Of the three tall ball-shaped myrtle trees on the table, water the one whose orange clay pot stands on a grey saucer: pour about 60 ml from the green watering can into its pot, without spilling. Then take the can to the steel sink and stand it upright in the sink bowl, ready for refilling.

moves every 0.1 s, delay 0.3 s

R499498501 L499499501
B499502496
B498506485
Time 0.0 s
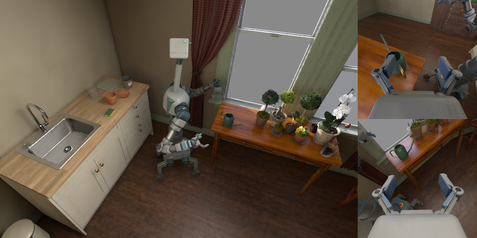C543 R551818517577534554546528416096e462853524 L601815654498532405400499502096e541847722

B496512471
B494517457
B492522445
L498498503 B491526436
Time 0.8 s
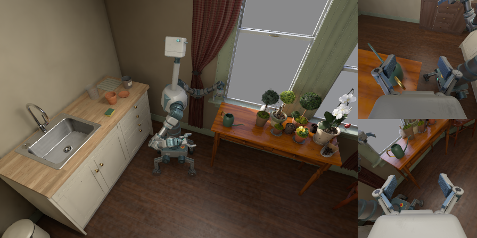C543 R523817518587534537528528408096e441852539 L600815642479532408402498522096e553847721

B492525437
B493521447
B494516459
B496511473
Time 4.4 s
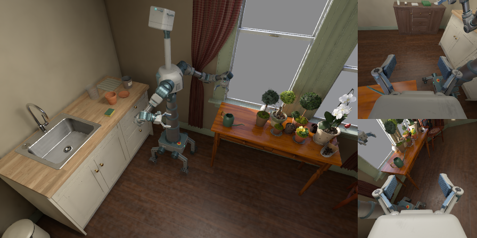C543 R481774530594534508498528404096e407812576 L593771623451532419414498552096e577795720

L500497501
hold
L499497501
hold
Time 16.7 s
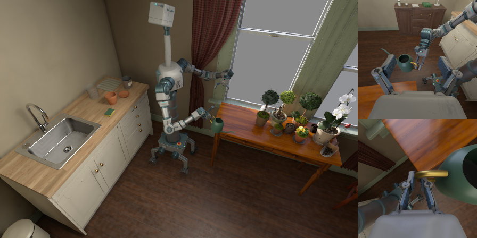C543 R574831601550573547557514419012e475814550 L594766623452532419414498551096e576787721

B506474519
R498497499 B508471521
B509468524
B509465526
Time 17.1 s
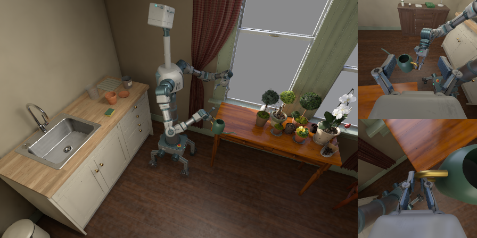C543 R575831596548573549560514421012e477814541 L594766619455532417412498547096e572787717

B510462529
B512459531
B513455534
B513452536
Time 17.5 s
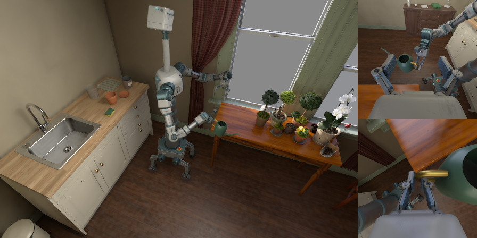C543 R577831589544573553566514426012e484814528 L594766613462532413408498540096e566787709

B514450538
B515447540
B516444542
B517442543
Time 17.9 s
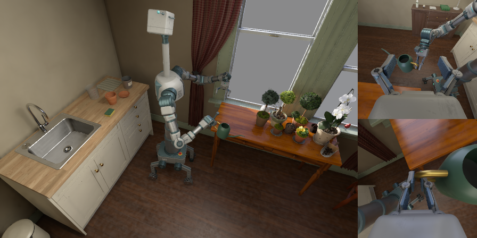C543 R582831579538573557573514433012e494814509 L596766605471532410405498530096e558787698

B517441545
B518438547
B519436548
B520434549
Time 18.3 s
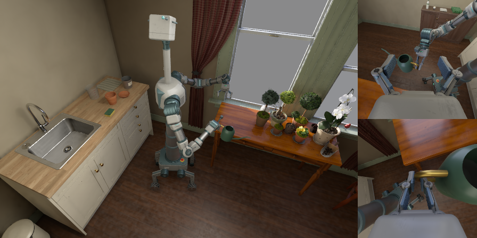C543 R588831568531573562581514443012e510814487 L599766594483532407402499518096e549787683

B520433550
B520432552
B520430553
B521429553
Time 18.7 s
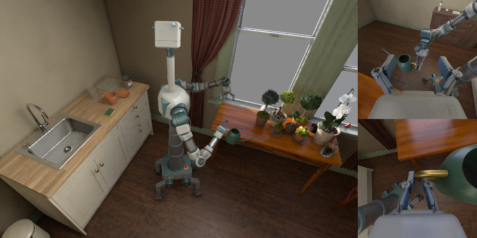C543 R596831557523573565588514454012e532814465 L603766585495532405400499505096e542787664

B521428554
B522428554
B522427555
B522427556
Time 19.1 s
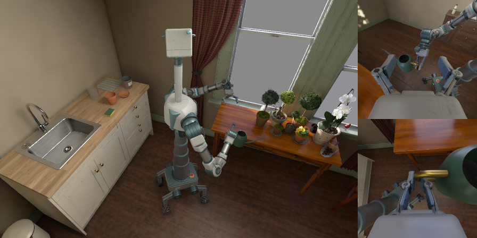C543 R609831544511573568595514470012e559814444 L611766573512532406401499487096e537787643

B522427556
B522427555
B522427555
B522427555
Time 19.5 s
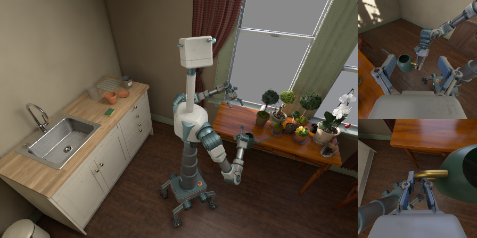C543 R621831535501573569598514485012e590814428 L619766564525532409404498473096e536787620

B521429554
B521429553
B521430552
B521431552
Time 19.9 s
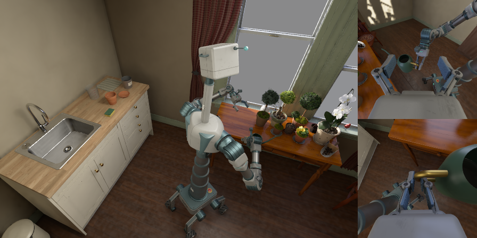C543 R639831527488572568599514503012e624814417 L631766555542532415411498455096e538787597

B520432551
B519434550
B519436549
B518437547
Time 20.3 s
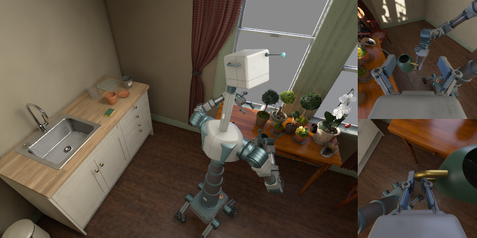C543 R653831523478572565598514517012e658814411 L642766549553532422418498443096e544787575

B517439545
B517441544
B517444543
B516446541
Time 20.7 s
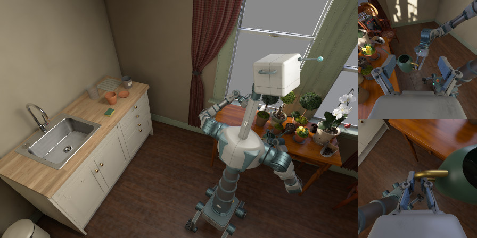C543 R670831520468572561593514533012e689814411 L654766545566532432428498430096e553787556

B514449538
B513452536
B513455535
B512457533
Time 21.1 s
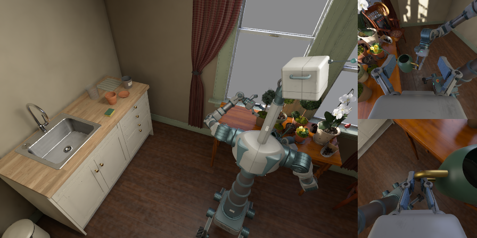C543 R683831521460572556588514544012e717814415 L665766543574532441438498422096e563787541

B511460530
B510463527
B509466525
B508470523
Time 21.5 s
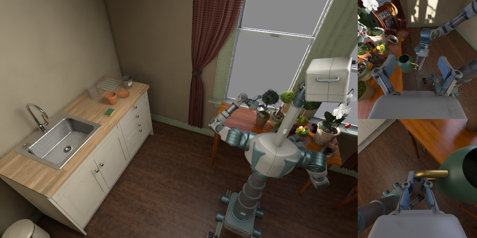C543 R693831522455572552583514553012e739814420 L673766542579532449446498416096e572787530

B507474520
B506477517
B505480514
B504484512
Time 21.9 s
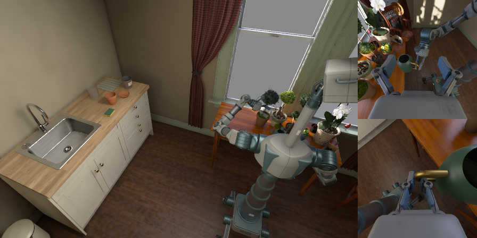C543 R700831524451572549580514559012e754814426 L679766542583533454452498412096e579787522

B503488509
B502491506
B502495504
hold
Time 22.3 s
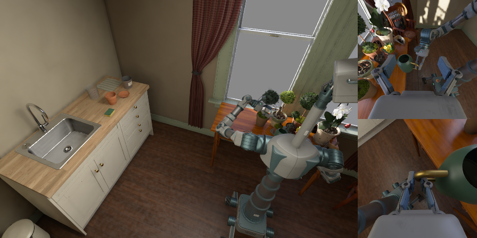C543 R705831525449572546577514563012e763814430 L682766543585533458456498410096e584787518

hold
hold
hold
hold
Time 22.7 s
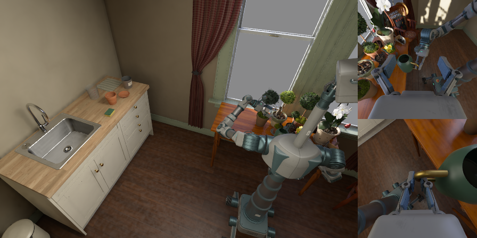C543 R706831526449572546576514563012e766814431 L683766543585533459457498410096e586787517

hold
R502495497
R504493495502499499500
R508490491501498500500
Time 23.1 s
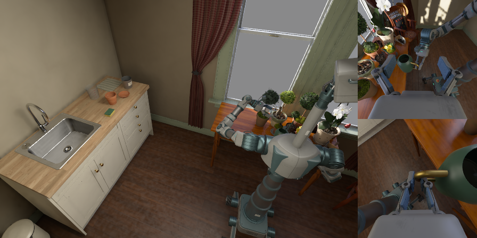C543 R706831526449573546576514563012e766814431 L683766543585532459457498410096e586787517

R511488488501498501500
R515485487501498502500
R519483486501498503500
R523481488500498503500
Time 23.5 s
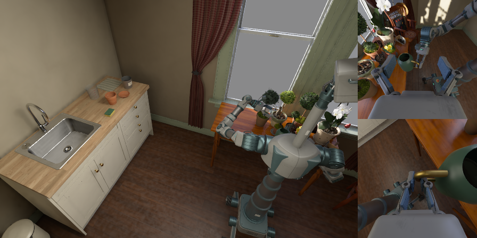C543 R708829523447572545575516564012e768813430 L683766543585532459457498410096e586787517

R524481492500497503500
R525481498500497503500
R525483504500498503500
R524486511499499502500
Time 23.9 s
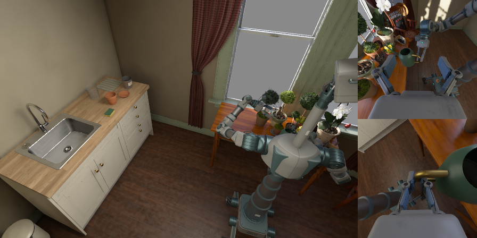C543 R715824519441569542572521566012e775809424 L683766543585532459457498410096e586787517

R522488516499500501500
R521491520500501500500
R520492522501501500500
R518493521501500500500e496497522
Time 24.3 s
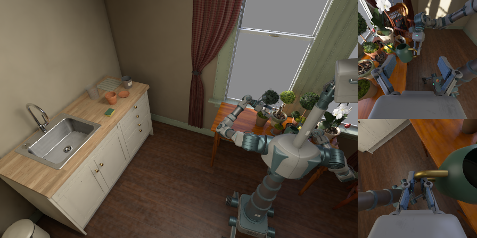C543 R727817521435566537568529568012e780804426 L683766543585532459457498410096e586787517

R517494520501501500500e496497521
R515496517501501499500
R513496514
R510496510501500499500
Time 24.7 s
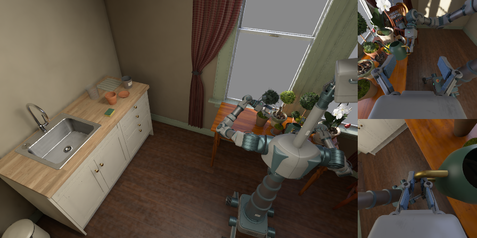C543 R735816530433565536567532567012e780802434 L683766543585532459457498410096e586787517

R507497507
R504497505
R503497503
hold
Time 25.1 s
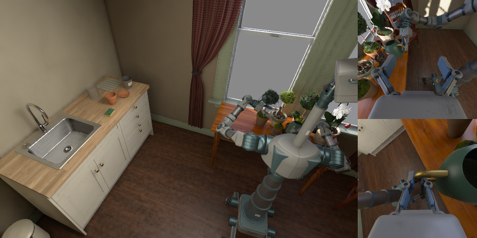C543 R742815537432565535567534566012e780800440 L683766543585532459457498410096e586787517

hold
hold
hold
hold
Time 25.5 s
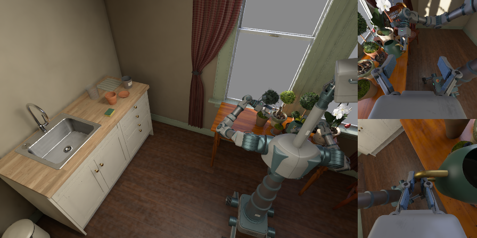C543 R743816539433565535567534566012e780799442 L683766543585532459457498410096e586787517

R498497499
R497498499
hold
hold
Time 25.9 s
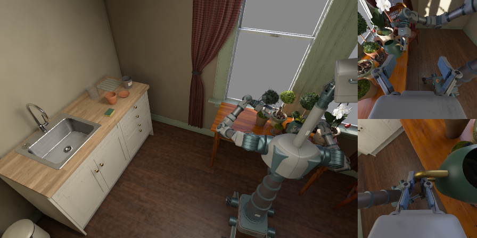C543 R743816538433565535567533566012e780800442 L683766543585532459457498410096e586787517

hold
R499496499501500500500
R499495499500500500500
R500493500499500501500
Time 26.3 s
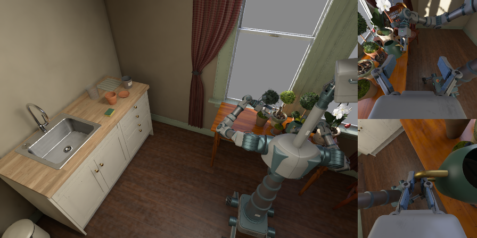C543 R742816539433565535567533566012e780800442 L683766543585532459457498410096e586787517

R501491500499500502500
R501487500498500503500
R501484501497500503500
R502480502496500504500
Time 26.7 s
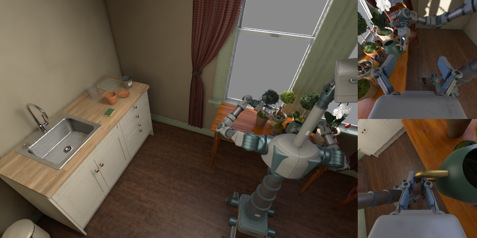C543 R742815539431564533566538565012e780799443 L683766543585532459457498410096e586787517

R503477502495500505500
R504476503496500505500
R504478503496500504500
R503482502497500503500
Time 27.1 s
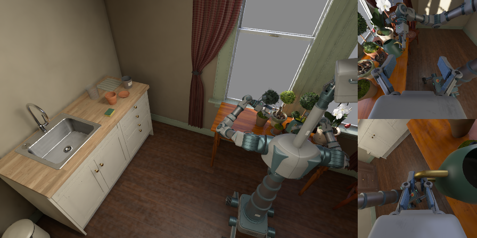C543 R743809540426560528562548562012e780797447 L683766543585532459457498410096e586787517

R502486502499500502500
R500491500
R499494499
R500496499501500499500
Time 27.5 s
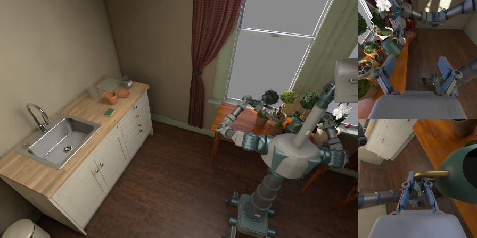C543 R745801542421557524558557558012e781793452 L683766543585532459457498410096e586787517

hold
hold
R499497499501500499500
R499496498
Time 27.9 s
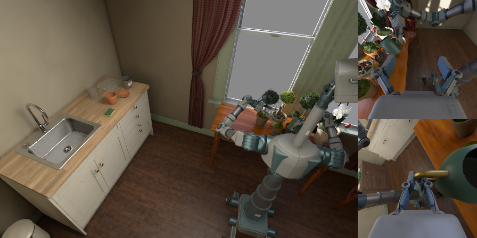C543 R746800542421556523558558557012e781792453 L683766543585532459457498410096e586787517

hold
R499496499501500500500
hold
hold
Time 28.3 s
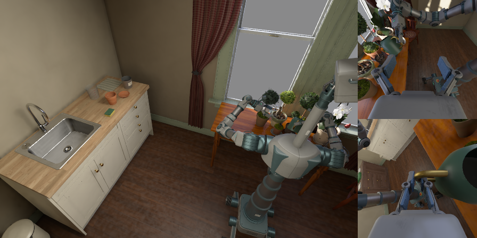C543 R745800542421556523558558557012e781792453 L683766543585532459457498410096e586787517

hold
R500496498
hold
hold
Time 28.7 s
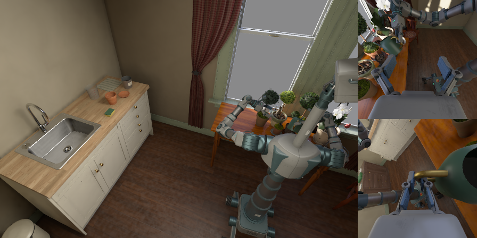C543 R745800542420556523557559557012e780792453 L683766543585532459457498410096e586787517

R499496499501500499500
hold
hold
hold
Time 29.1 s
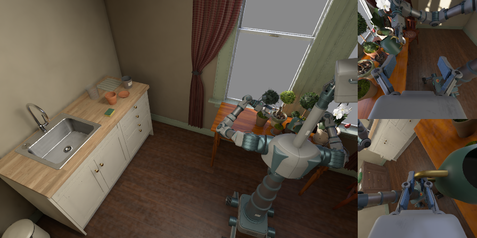C543 R746800542420556523557559557012e781792453 L683766543585532459457498410096e586787517

R500496499
hold
hold
R499496499501500500500
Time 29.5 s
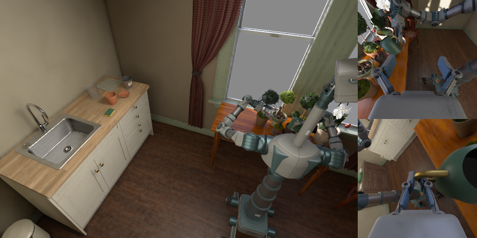C543 R746800542420556523557559557012e781792453 L683766543585532459457498410096e586787517

hold
R499496499501500499500
hold
hold
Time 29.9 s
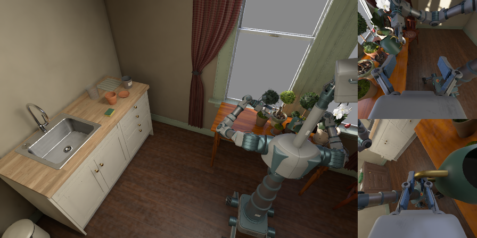C543 R746799542420555523557560557012e780791454 L683766543585532459457498410096e586787517

hold
hold
hold
R499496498
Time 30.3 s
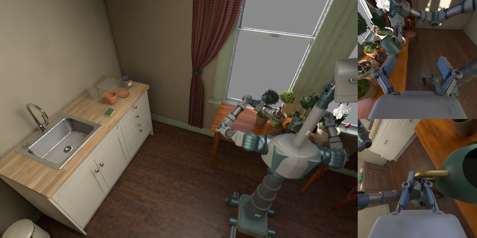C543 R746799543420555522557560556012e780791454 L683766543585532459457498410096e586787517

hold
R500496499501500500500
R499497499
R498501498502500498500
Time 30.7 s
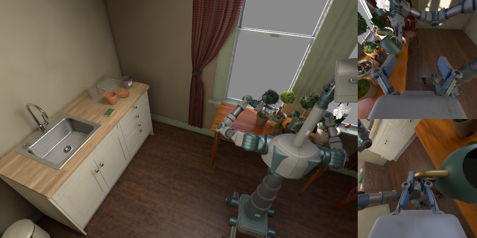C543 R746799542420555522557560556012e781791454 L683766543585532459457498410096e586787517

R497505496504500496500
R496510494505500495500
R495515494507500494500
R494518494507500493500e496512489
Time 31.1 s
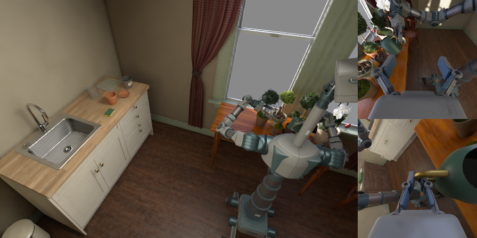C543 R746800542420556523558559557012e780792454 L683766543585532459457498410096e586787517

R494519494508500493500
R495517495508500493500
R496514496507500493500
R497509496506500493500
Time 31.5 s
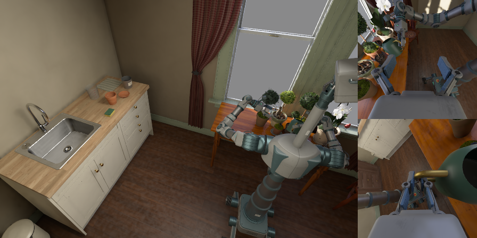C543 R744808540425560528562549561012e780795449 L683766543585532459457498410096e586787517

R498506497506500495500
R499503498505500496500
R499501498
hold
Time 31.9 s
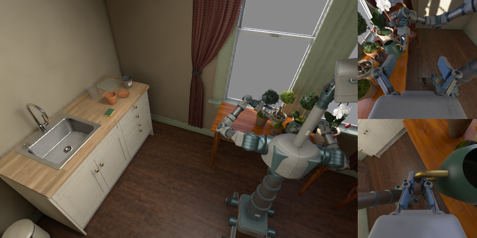C543 R742815539431564533566537565012e780799443 L683766543585532459457498410096e586787517

R499497499502500498500
R499497499
hold
hold
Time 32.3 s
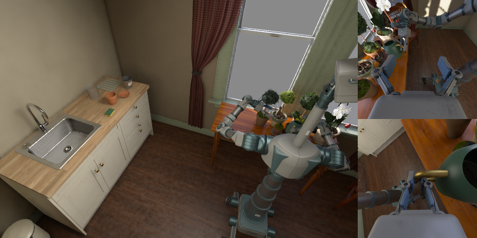C543 R742816539432564535566535566012e780800442 L683766543585532459457498410096e586787517

R498497497
R496497495
R493497491
R490497488
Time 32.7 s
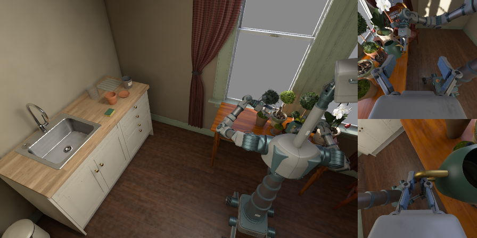C543 R742816539432565535567534566012e780800442 L683766543585532459457498410096e586787517

R487497484502500498500
R484498480503500498500
R480500476503499498500
R477501473503499497500
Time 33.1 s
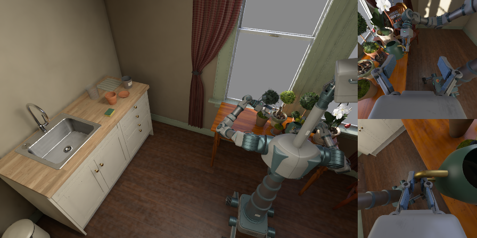C543 R739816535433565535567534566012e780801439 L683766543585532459457498410096e586787517

R476500472503500497500
R477499474504501497500e496507481
R478496478504502497500
R479492482504504497500
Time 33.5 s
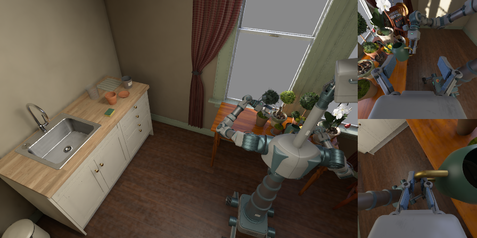C543 R730817525435566537568530567012e781803431 L683766543585532459457498410096e586787517

R482488487503506497500
R485484492503507497500
R488479499503508498500
R491476503503510498500
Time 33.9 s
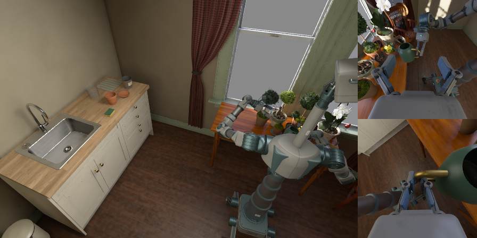C543 R721815516439567543573525564012e779806423 L683766543585532459457498410096e586787517

R494476505503510498500
R496478506502508498500
R497482506502506498500
R498485504502505498500
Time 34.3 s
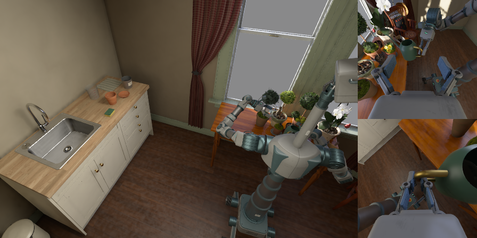C543 R716807517448567553582522553012e777807424 L683766543585532459457498410096e586787517

R499489502502504499500
R499492501
hold
R500496499501500498500
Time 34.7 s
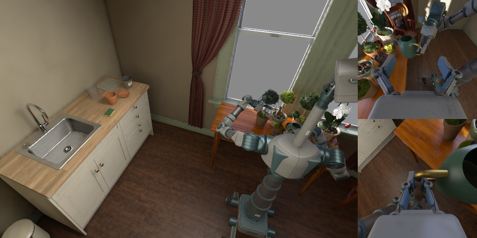C543 R715801519453567558586521546012e775807430 L683766543585532459457498410096e586787517

hold
hold
hold
B500504502
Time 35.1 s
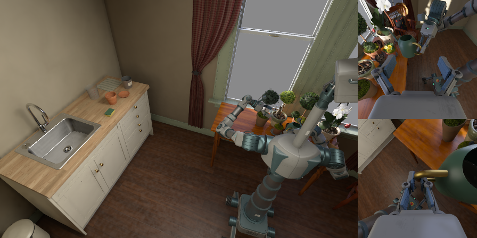C543 R715800520454567558587521544012e775807432 L683766543585532459457498410096e586787517

B500510507
B500517511
R494497500501500497500 B499525516
B499532520
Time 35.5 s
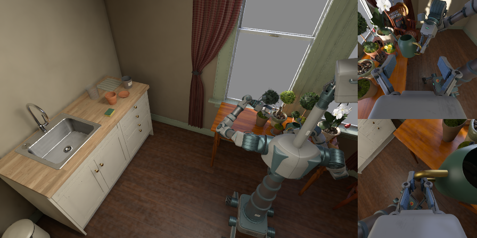C543 R715800520454567558587521545012e775807432 L682766543585533459457498410096e585787517

B499538525
B498543529
B497549532
B497554536
